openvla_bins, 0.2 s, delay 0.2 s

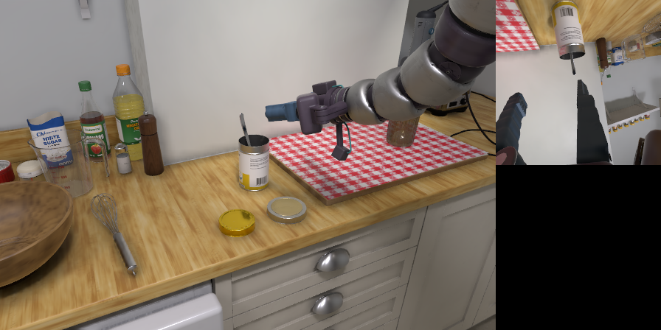R 57 -118 827, -64 -3 76, -73 31 -61, 116. Camera 493, -1 -89 -46

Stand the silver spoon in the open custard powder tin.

129 128 127 128 128 126 255
